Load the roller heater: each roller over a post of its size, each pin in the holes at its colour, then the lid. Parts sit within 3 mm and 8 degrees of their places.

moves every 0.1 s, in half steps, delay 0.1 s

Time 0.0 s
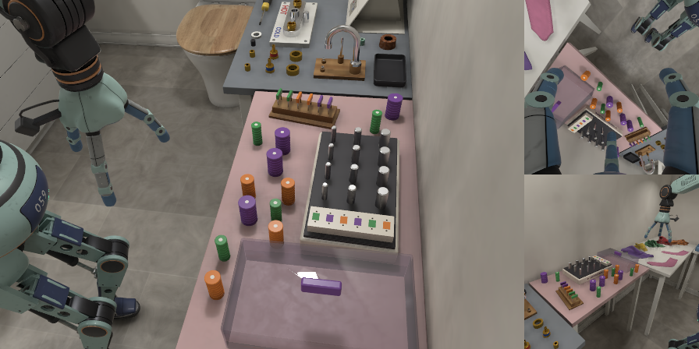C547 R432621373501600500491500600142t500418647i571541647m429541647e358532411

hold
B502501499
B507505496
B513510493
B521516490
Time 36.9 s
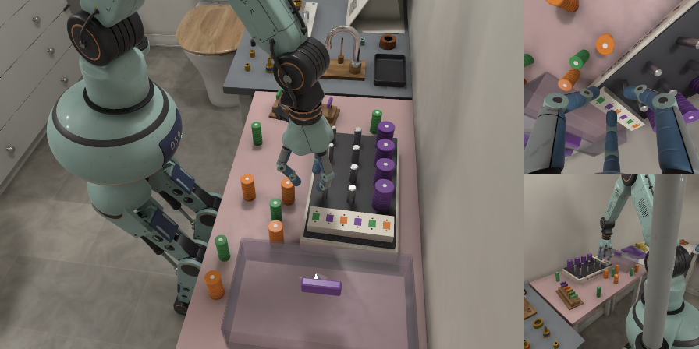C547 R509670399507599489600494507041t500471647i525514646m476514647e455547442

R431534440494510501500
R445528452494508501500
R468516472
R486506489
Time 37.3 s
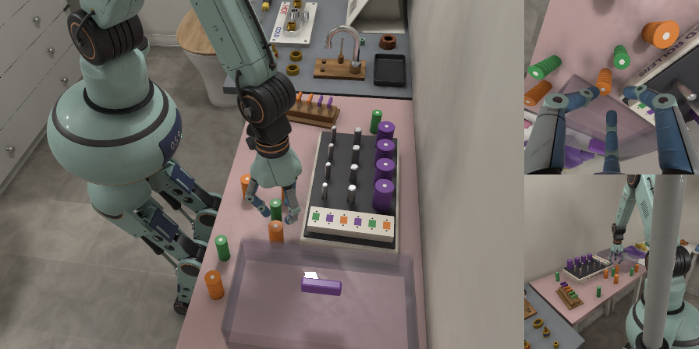C547 R496676387506599485600494501041t500471647i525514646m476514647e453548435

hold
hold
hold
hold
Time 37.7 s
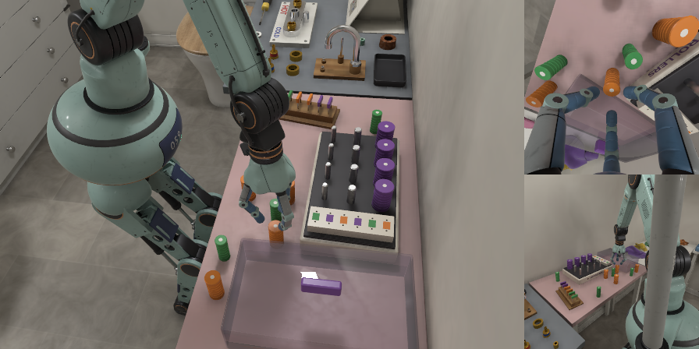C547 R492678384506599484600494500041t500471647i525514646m476514647e452548435

R500500500500502500500
hold
hold
R500524500t500505500i496498500m504497500
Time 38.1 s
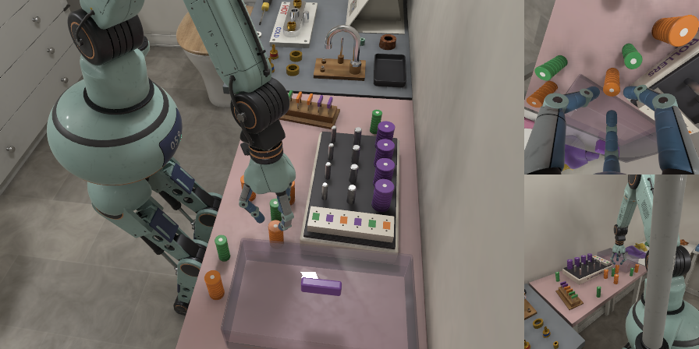C547 R492678384505599484600494499041t500471647i525514646m476514647e452548435

R498546500
R498550500t500505500i496498500m505497500
R498540500t500505500i496498500m505498500
R498526500t500505500i496498500m505498500
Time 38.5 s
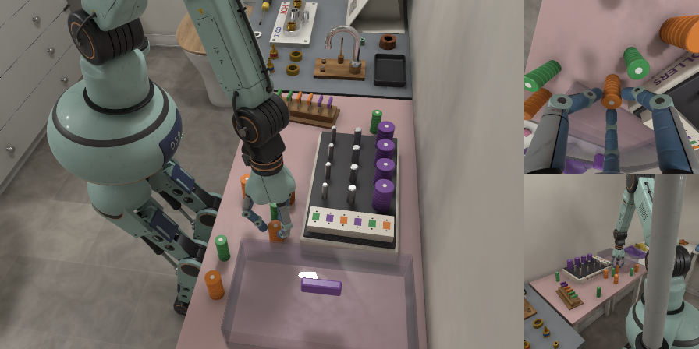C547 R492687384505599484600495499031t500477647i521512647m480511647e456552431

R500512500t500505500i496498500m505497500
Rt500501499i499499499m501499499
Rt500504498i494496497m506496497
Rt500509496i489494495m512493494
Rt500511495i486492493m514492492
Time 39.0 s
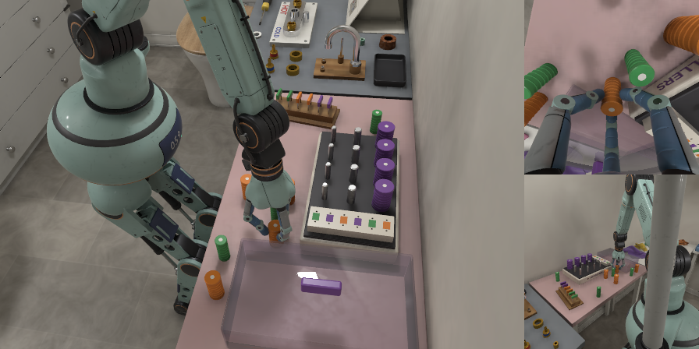C547 R492689384505599484600494499025t500480646i519511646m483510647e457554430

R500494500
R508466503m513493493
R519438507
R538420516
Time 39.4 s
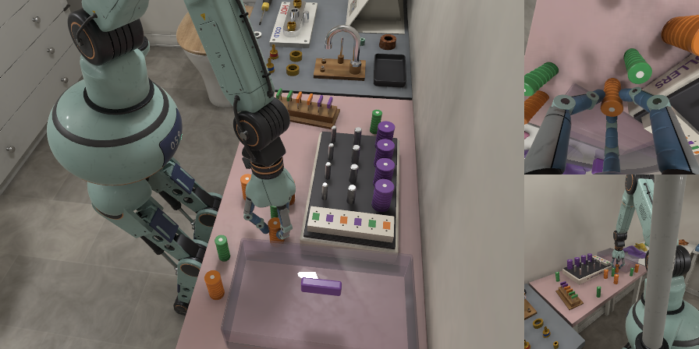C547 R492688384505599484600495499023t500481646i518510646m484509646e456553431

R557416524
R572430530
R585446535500500500500
R593458536
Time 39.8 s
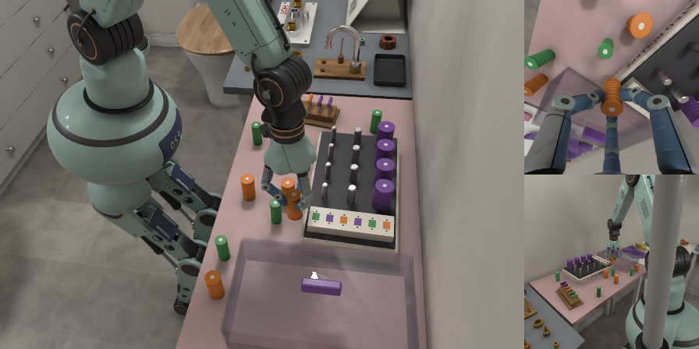C547 R504669390505598484600494499023t500481646i518510646m484510646e453546440

R597462539
R591468536
R578474531
R553482521
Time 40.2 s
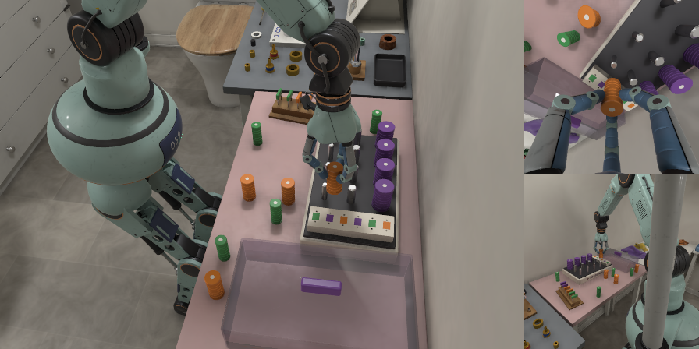C547 R524660398505598483600495499023t500481646i518510646m484510646e460549444

R523492510
R508498503
hold
hold
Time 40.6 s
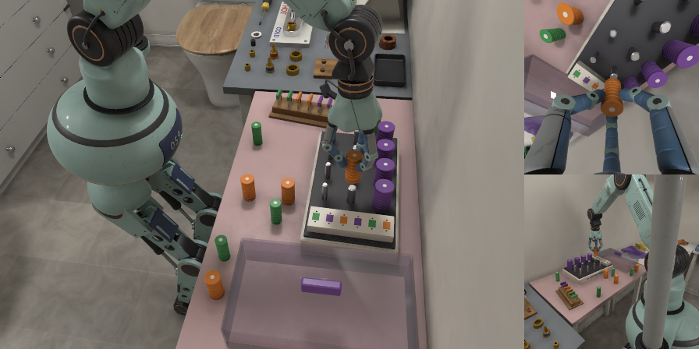C547 R532658401505598484600494499023t500481646i518510646m484510646e463551445

Rm511492494
hold
hold
R502522498506500501500
R505544497512500504500
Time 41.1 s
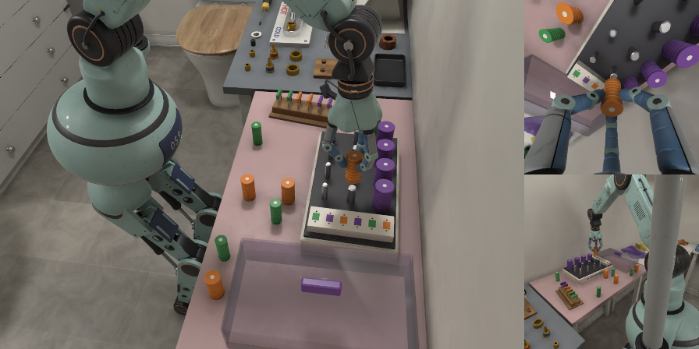C547 R532658401506598484600494499023t500481646i518510646m484509646e463551445

R503544496
R500534498
R500538500
R500550500
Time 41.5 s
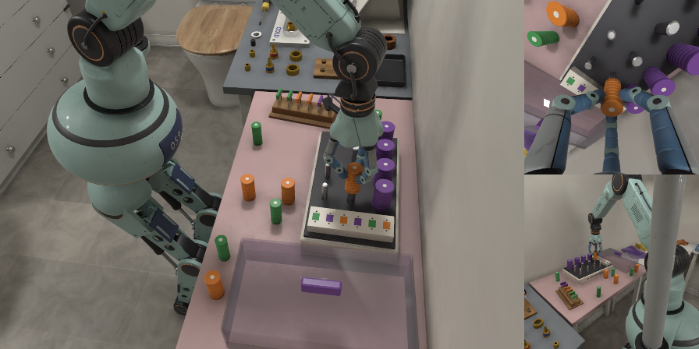C547 R533666400504599489600496499023t500481646i518510646m484509646e467556442

R500548500
R500534500
R500518502
hold
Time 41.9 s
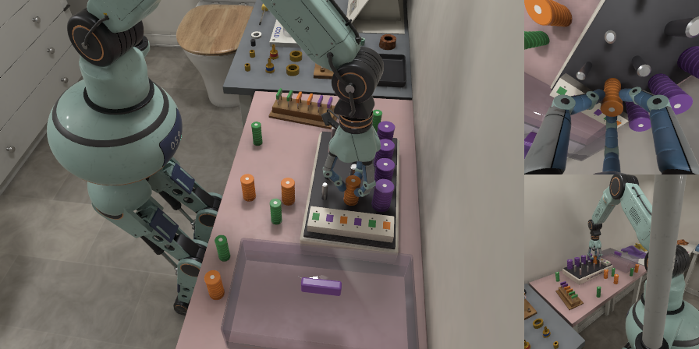C547 R533676400504599489600496499023t500481646i518510646m484509646e470560440

R498500500
hold
hold
hold
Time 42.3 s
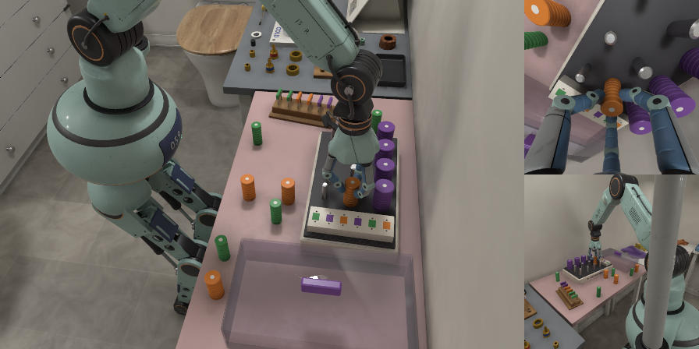C547 R532676400504599489600496499024t500480646i518510646m483509646e470560440

Rt500505498i493496497m506496497
Rt500501500i499500500m501500500
Rt500498500i502501500m498501500
Rt500496500i504502500m497502500
R500500500t500492500i506503500m493504500
Ri506503500m493504500
Ri503502500m495503500
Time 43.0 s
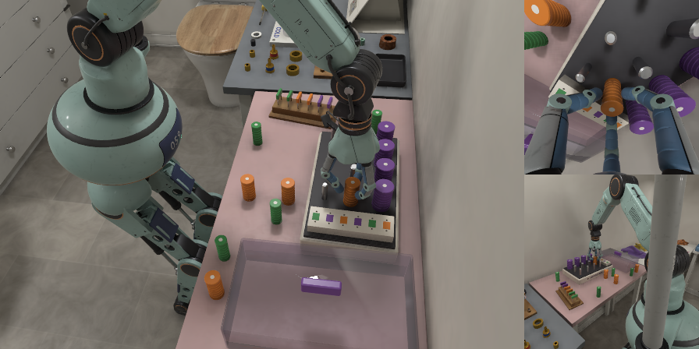C547 R532676400504599489600496499035t500474646i523513646m479512646e470560440

R500492500m498501500
R500464500
R495434495
R471424481
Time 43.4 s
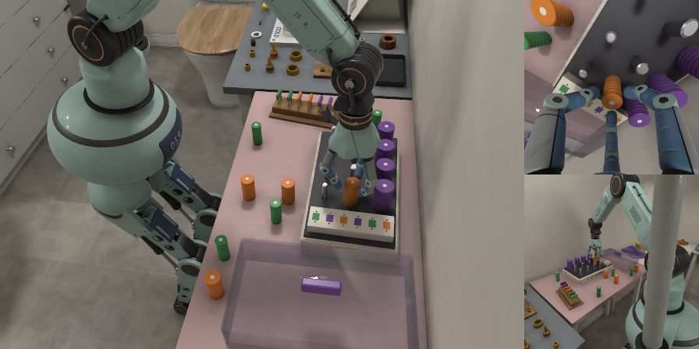C547 R532673400504599489600496499041t500472647i525514646m475514646e469559441

R445438466
R425472453504504501500
R412504445506506501500
R408520442506506503500
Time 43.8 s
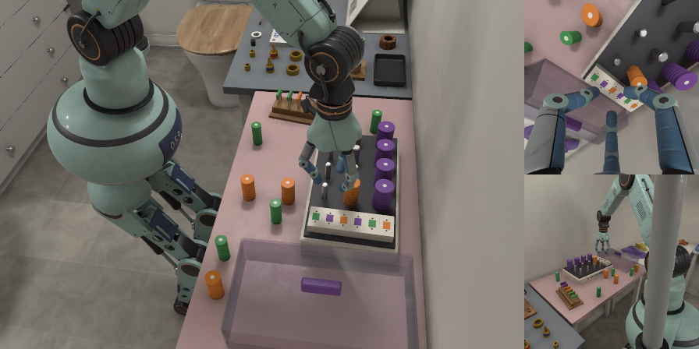C547 R519661392504599490600496497041t500472647i525514646m475514646e459550441

R408524442504508503500
R408524442504508503500
R408522444504506501500
R406522444504506503500
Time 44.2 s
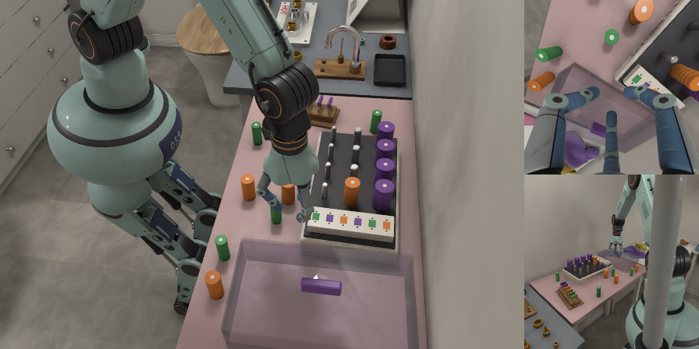C547 R499666379503600493600497492041t500472647i525514646m475514646e453549434

R406522442504508503500
R406524442506508503500
R408522442506508503500
R408522442504508503500
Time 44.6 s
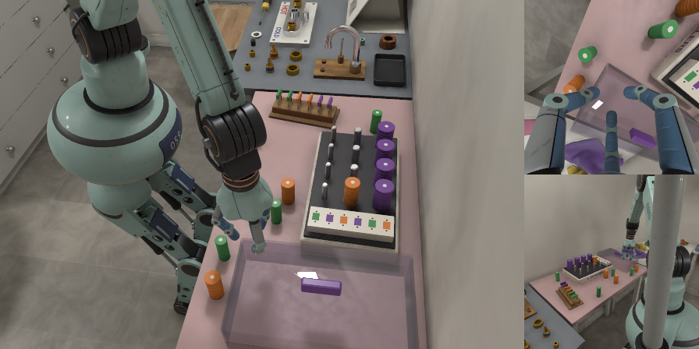C547 R478671367501600498599498487041t500472647i525514646m475514646e446550425

R416524447502506502500
R441526464502504502500
R467526480502504502500
R487516492
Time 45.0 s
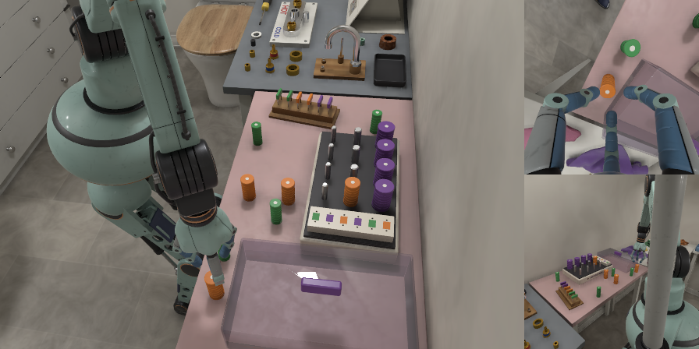C547 R463676357500600500598500483041t500472647i525514646m475514646e441553416

hold
hold
hold
hold
hold
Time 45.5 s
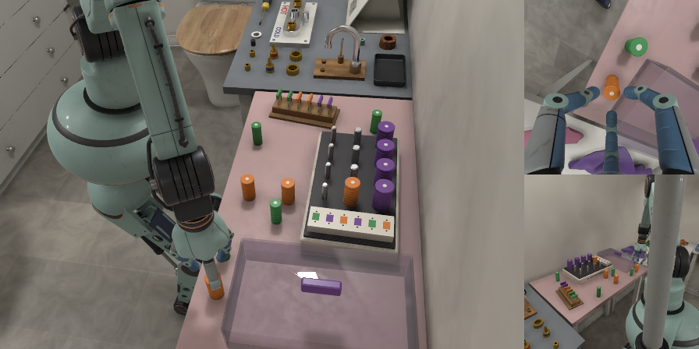C547 R462678356500600500598500482041t500472647i525514646m475514646e441555415

hold
R500522500t500505500i496498500m504498500
R500544498
R500548498t500505500i496498500m504498500
R500540498t500505500i496498500m504498500
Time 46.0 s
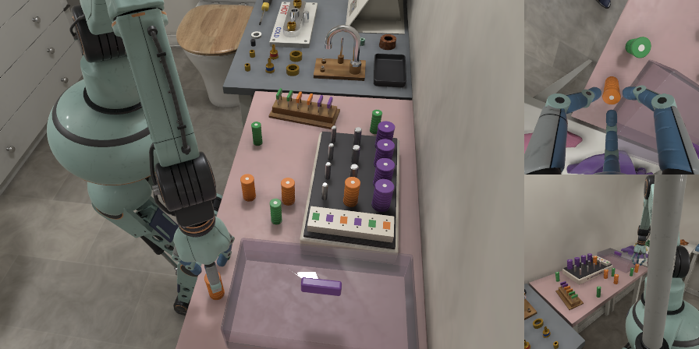C547 R462683356499600500598500482035t500475647i522513646m478513646e442557412

R498526500t500505500i496498500m504498500
R498510500t500505500i496498500m504498500
R500504500t500505500i496497500m504497500
Rt500502498i497498498m503497498
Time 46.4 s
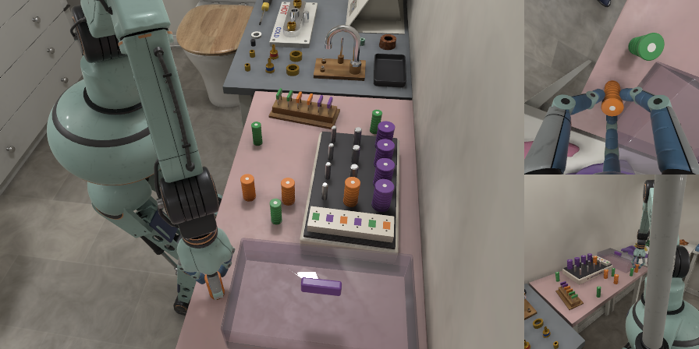C547 R462689356499600500598500482026t500480647i519511647m481511647e443560410

Rt500506497i491495496m508495496
Rt500510495i487492493m513492493
R500494500
R500466502i488493494
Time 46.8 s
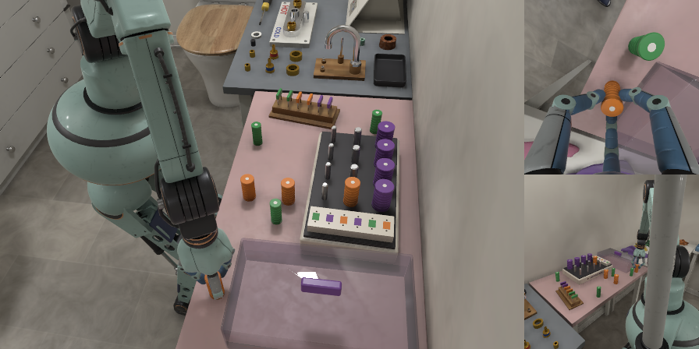C547 R462689356500600500598500482024t500481646i518510646m482510646e443560410

R504432503500498500500
R512410510500496500500m513494494
R525402520500494500500
R546418538502492500500
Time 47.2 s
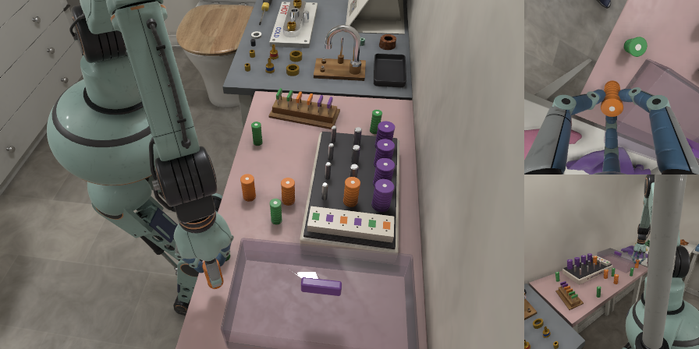C547 R463676357500600499599500483023t500481646i517510646m482510646e441553416

R566444554502492500500
R581466562500492500500
R584482567500492500500
R584488567502492500500
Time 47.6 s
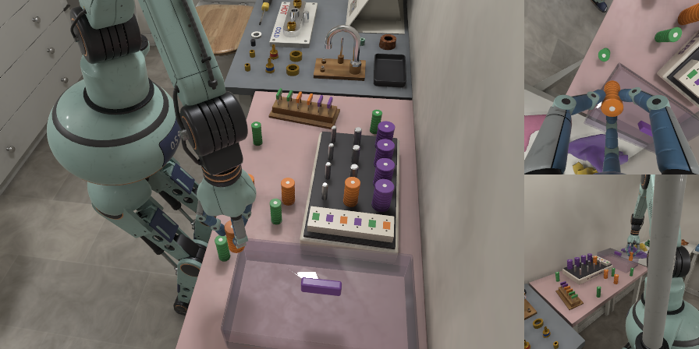C547 R476662368500600499599500489023t500481646i517510646m483510646e443546428

R586488567502492498500
R588488569500492498500
R586488569500492500500
R586488569502492500500
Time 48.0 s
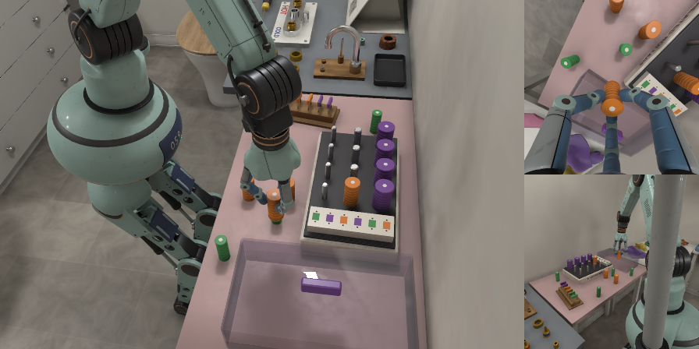C547 R495660383500600499600500495023t500481646i517510646m483510646e449546435

R588488569502492498500
R586488567500492498500
R584488567500492498500
R584494567500492498500
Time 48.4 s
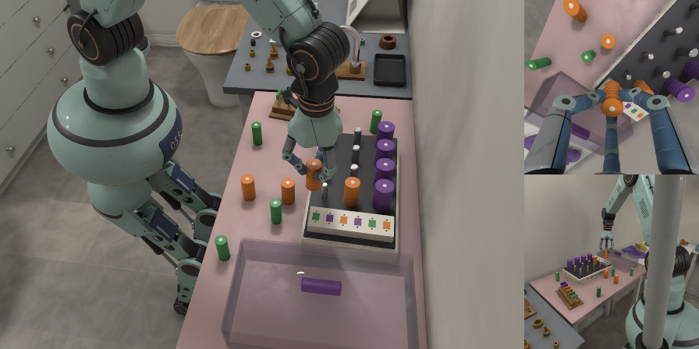C547 R514657398499600499600501501023t500481646i517510646m483510646e456547442

R584500567502492500500
R570506554502494500500
R552512541500496498500
R525508522
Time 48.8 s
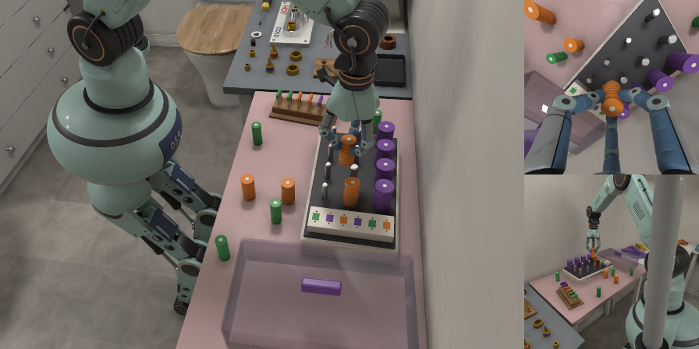C547 R530656411499600500600501506023t500481646i517510646m483510646e464552446

R507502507
hold
hold
hold
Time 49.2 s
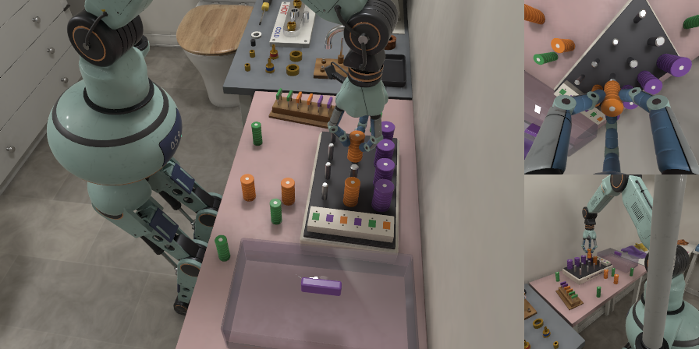C547 R535658415500600500600500507023t500481646i517510646m483510646e466553447

hold
hold
R502522498
R504542499
R504542501498498502500
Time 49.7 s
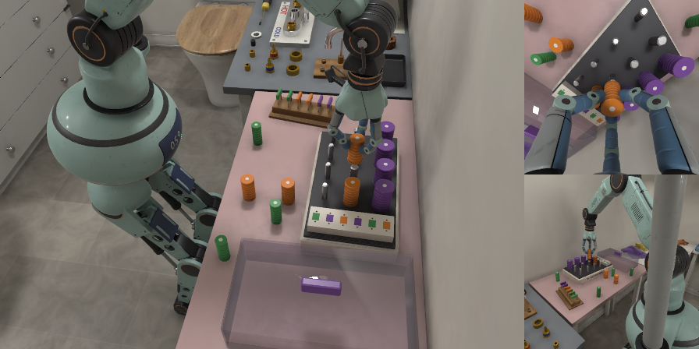C547 R535661415500600500600500507023t500481646i517510646m483510646e466554446

R502532500
R500540500500500500500
R498550500
R500546500
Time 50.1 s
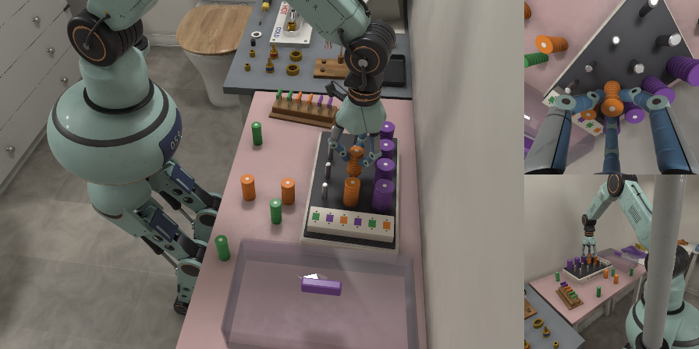C547 R536670415499600499600501508023t500481646i517510646m483510646e470558445

R500536500
R500518500
hold
hold
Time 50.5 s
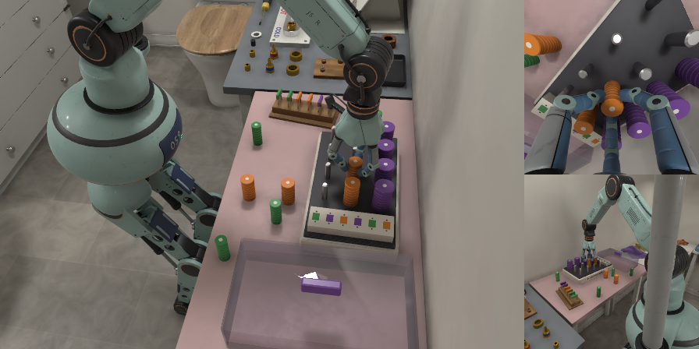C547 R536676415499600499600501508023t500481646i517510646m483510646e473561444

Rt500507497i491495496m509495496
Rt500503499i497498499m503498499
Rt500499500i501501500m499501500
Rt500497500i503502500m497502500
Rt500495500i504502500m496502500
Rt500491500i507504500m494504500
Rt500493500i504502500m496503500
R500492502t500496500
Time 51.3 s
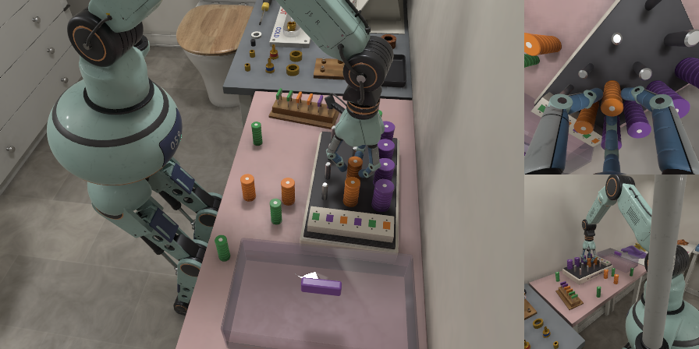C547 R536676415499600499600501508032t500477646i521512646m479512646e473561444

R498462502m499500500
R488440500
R456450497500502500500
R422478495500504500500
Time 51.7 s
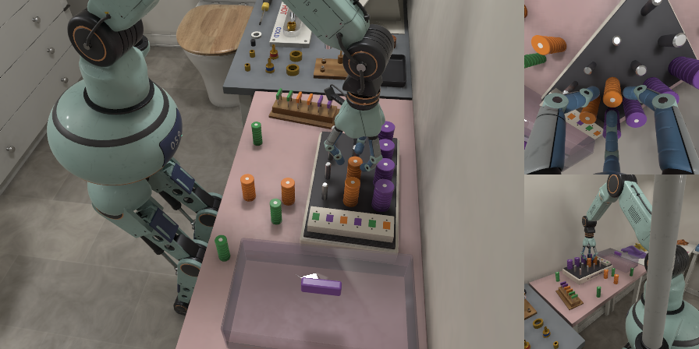C547 R535669415500600499600500508041t500471647i524514646m476514646e469557445

R404510494502506500500
R399532495502508500500
R399544495500508500500
R408544495500508500500
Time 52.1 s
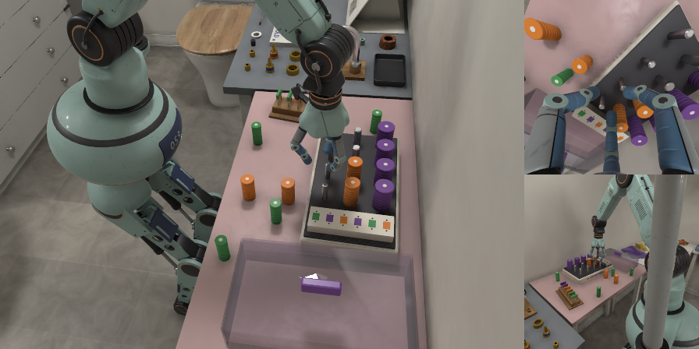C547 R515670414500600500600500504041t500471647i524514646m476514646e459548446

R434534497
R458524497500502502500
R482512499500502502500
hold
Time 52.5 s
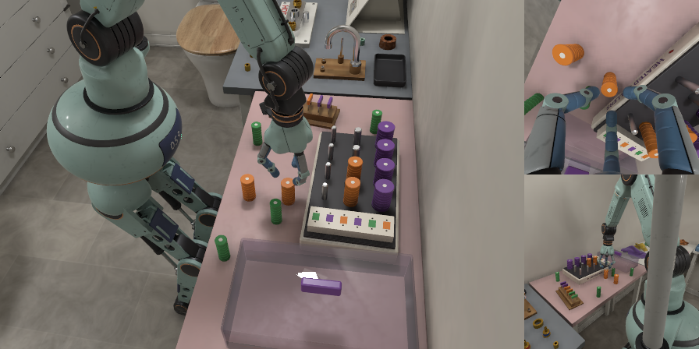C547 R500677413500600500600500500041t500471647i524514646m476514646e456546444

hold
R500500500
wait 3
R500522500t500505500i496498500m504498500
R500546500
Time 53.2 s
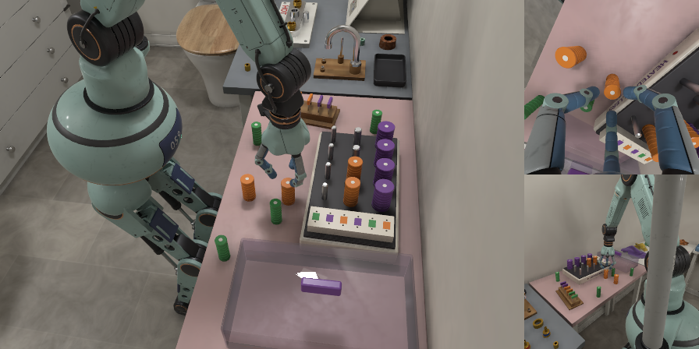C547 R499678413500600500600500499041t500471647i524514646m476514646e456547444

R500550500t500505500i496498500m504498500
R500540500t500505500i496498500m504498500
R500526502t500505500i496498500m504498500
R500510500t500505500i496498500m504498500
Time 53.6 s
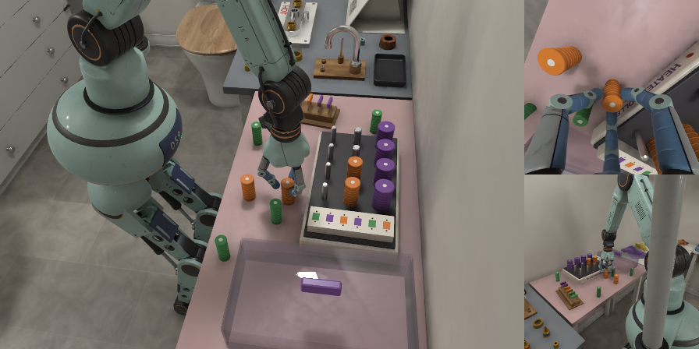C547 R499687413500600500600500499031t500477647i520512646m479512646e461552441

R500502500t500502500i501500500m499500500
Rt500504498i495497497m505497497
Rt500507496i490494495m510494495
Rm511494495
R500494500
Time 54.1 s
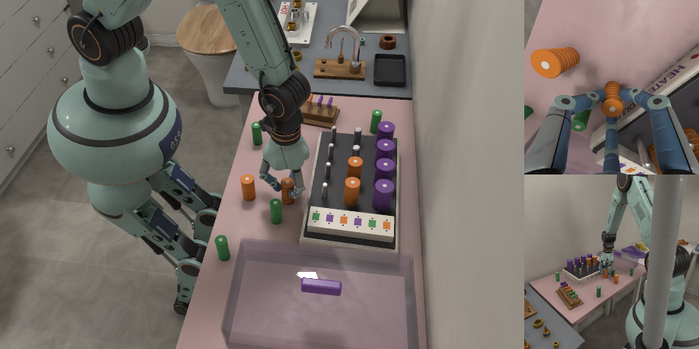C547 R499689413500600500600500499025t500481646i518510646m481511646e462553440

R506466501
R515436507t500506498i491496496m509495496
R532418513500498500500
R549412520500494500500i490496496m510494496
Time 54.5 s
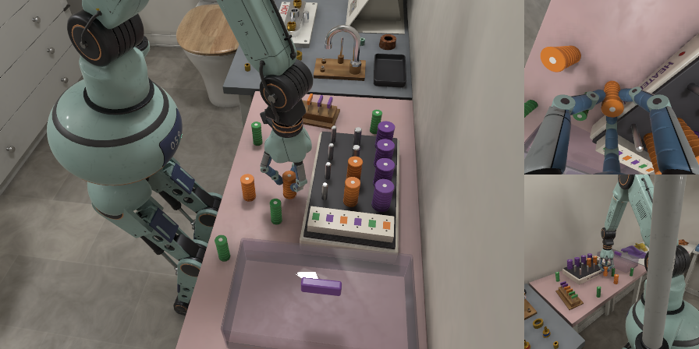C547 R501682414500600500600500499024t500481646i518510646m482510646e458549443

R564418527502494500500t500508497i488495495m512494495
R576426533502494500500t500509496i487494494m513493494
R585448537500494500500i487493494m514493494
R593470538500496500500t500509496m514493493
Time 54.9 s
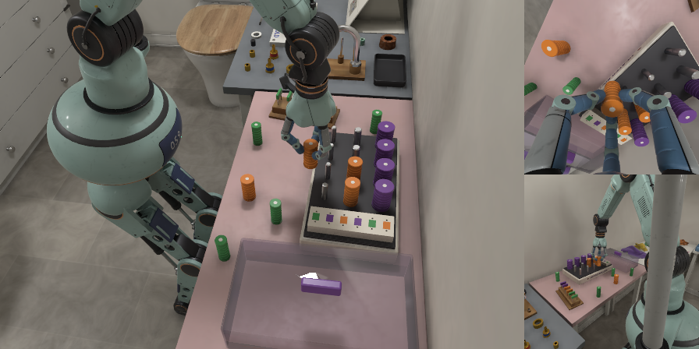C547 R514663420500600500600500503024t500481646i517510646m482510646e455544450

R597482540500496500500t500507497i489494495m512494495
R587488537500496500500t500506497i490495496m511495495
R560492526500496498500t500506498i491496497m510496496
R530496513i491496496
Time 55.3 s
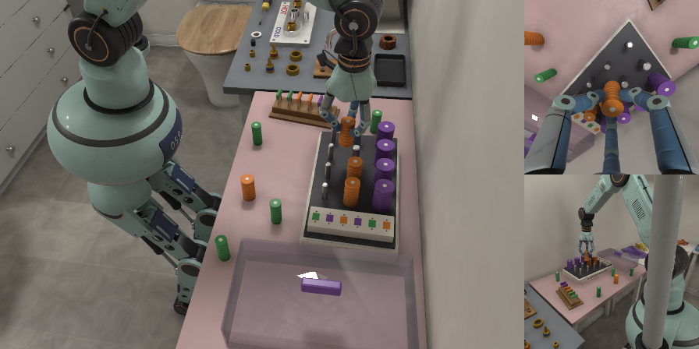C547 R534658428499600499600501507024t500481646i518510646m482510646e464550453

R510498504
hold
hold
hold
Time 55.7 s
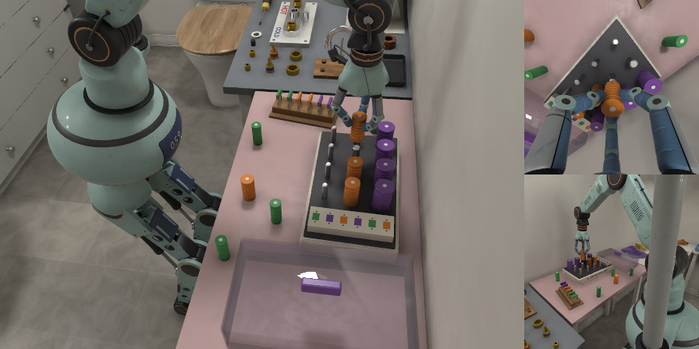C547 R538658430500600500600500508024t500481646i518510646m482511646e466552453

R500500500
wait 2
R500522500498500500500
R502542500496500499500
R502542500
R500534500
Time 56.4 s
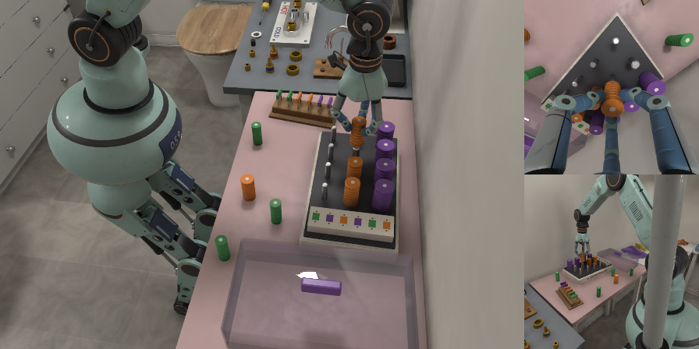C547 R538662430501600498600500508024t500481646i518510646m482511646e468553453

R500542500
R500550500
R500546500
R500534500
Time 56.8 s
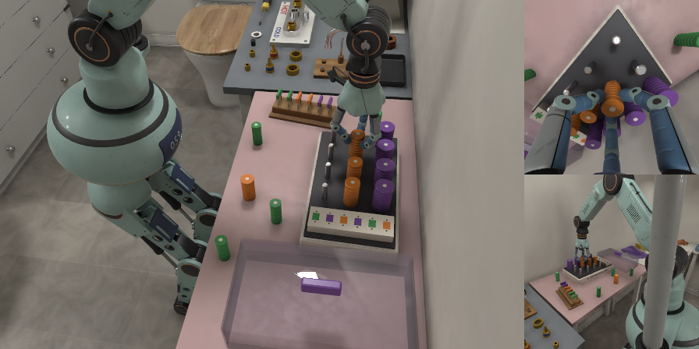C547 R539672430501600498600500508024t500481646i518510646m482511646e472557452

R500518500
hold
hold
Rt500504498i492498497m507496497
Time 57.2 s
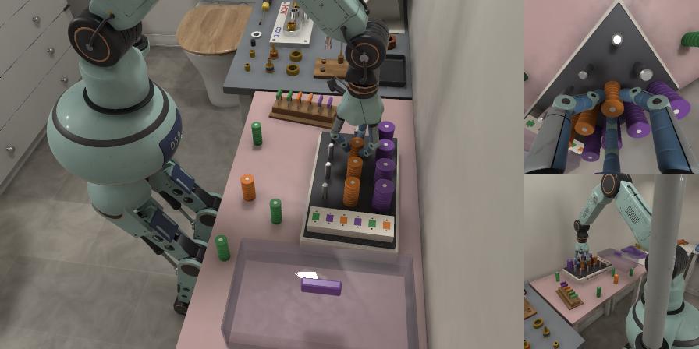C547 R539676430501600498600500508024t500481646i518510646m482511646e473559451

Rt500502499i497499499m503499499
Rt500499500i501500500m499501500
Rt500497500i503501500m498502500
Rt500495500i505502500m496503500
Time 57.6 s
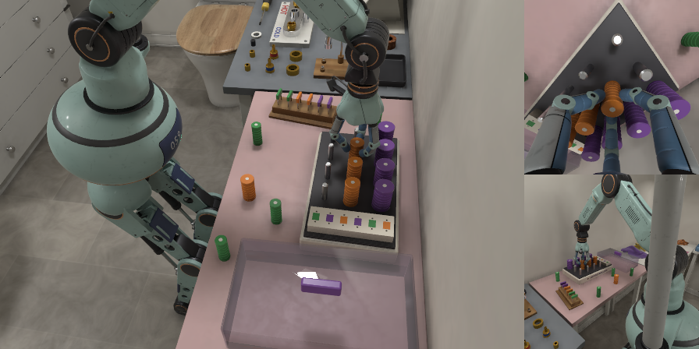C547 R539676430501600498600499508026t500481646i518511646m481511647e473559451

R500500500t500491500i507504500m494504500
Rt500493500i504503500m496502500
R500492500t500496500
R500464500
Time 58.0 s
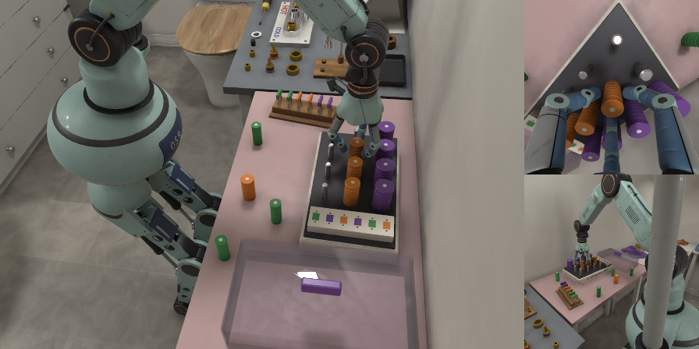C547 R539676430501600498600499508040t500472646i524514646m476515647e473559451

R492436499
R465428492
R435444487
R416480484
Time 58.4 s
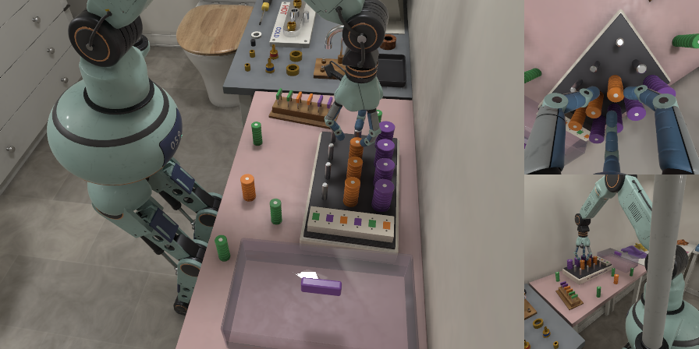C547 R535665429501600498600499508041t500471646i524514646m475515647e467552452

R402516480
R398532479
R396534479502500502500
R396532479
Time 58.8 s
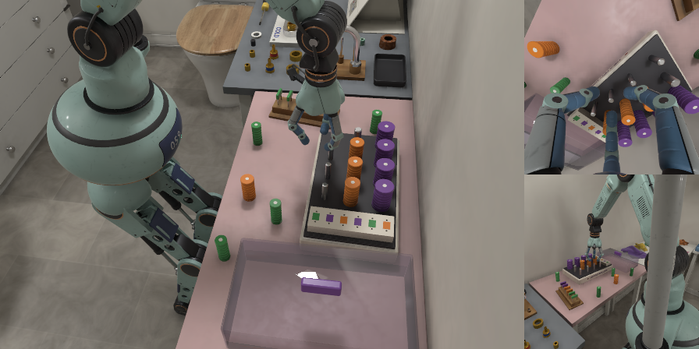C547 R517665426501600498600499508041t500471646i524514646m475515647e456544452

R396534479502500502500
R396534481
R402532482
R412528483502500502500
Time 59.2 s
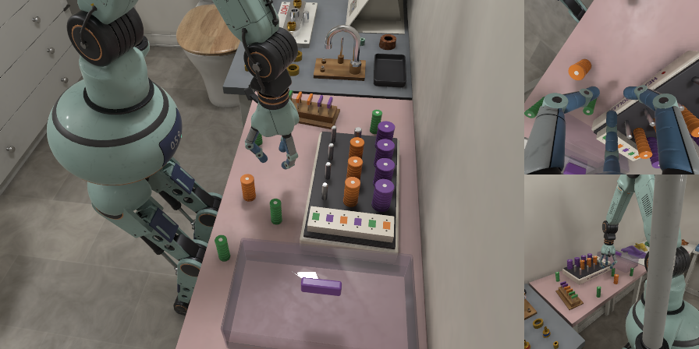C547 R492673420501600499600499508041t500471646i524514646m475515647e449540449

R431522486
R463514492
R488504498
R498500500
